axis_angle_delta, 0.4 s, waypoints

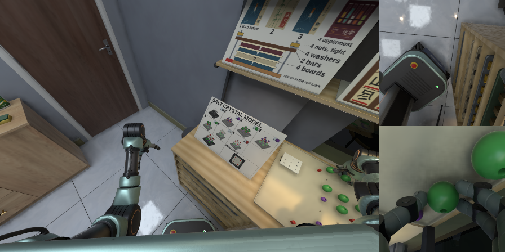R 326 -849 809, -4 -42 -91, 100 -9 0, 29, tips 0 -23 145, 12 22 147, -12 23 147. L 475 213 846, 0 0 -100, 73 -68 0, 126, tips 0 75 145, 12 -74 147, -12 -74 147. Base. Camera 131 -6 1499, 65 -3 -76, -4 -100 0

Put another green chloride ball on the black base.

right position: 0.0 0.0 0.8; gripper: 1.4; thumb: 0.0 0.5 -0.1; index: 0.0 -0.4 -0.1; middle: 0.0 -0.5 -0.1
left position: 0.0 0.0 0.0; rotation: -0.99 -0.10 0.02 0.1
base: 0.0 0.0 0.0
